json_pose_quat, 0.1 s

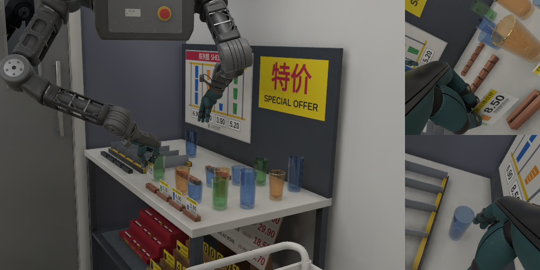R 194 -284 189, -13 21 -97, 99 -2 -14, 96, tips 15 -12 123, 21 106 124, 4 106 125, -13 107 122. L -91 -1 92, 42 -3 -91, -20 97 -12, 0, tips 15 -39 124, 24 -50 125, 6 -52 125, -10 -42 57. Base. Camera -1637 226 519, 94 -26 -20, -26 -96 1
{"right": {"position": [0.194, -0.284, 0.189], "rotation": [0.121, -0.713, -0.690, -0.024], "gripper": 0.096, "thumb": [0.015, -0.012, 0.123], "index": [0.021, 0.106, 0.124], "middle": [0.004, 0.106, 0.125], "ring": [-0.013, 0.107, 0.122]}, "left": {"position": [-0.091, -0.001, 0.092], "rotation": [0.210, -0.112, 0.970, -0.040], "gripper": 0.000, "thumb": [0.015, -0.039, 0.124], "index": [0.024, -0.050, 0.125], "middle": [0.006, -0.052, 0.125], "ring": [-0.010, -0.042, 0.057]}, "base": [0.000, 0.000, 0.000]}

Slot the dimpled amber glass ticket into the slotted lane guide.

{"right": {"position": [0.195, -0.283, 0.189]}, "left": {"position": [-0.038, 0.011, 0.106], "rotation": [0.201, -0.117, 0.972, -0.040], "thumb": [0.016, -0.049, 0.121], "index": [0.022, -0.045, 0.123], "middle": [0.006, -0.047, 0.123], "ring": [-0.010, -0.042, 0.056]}}
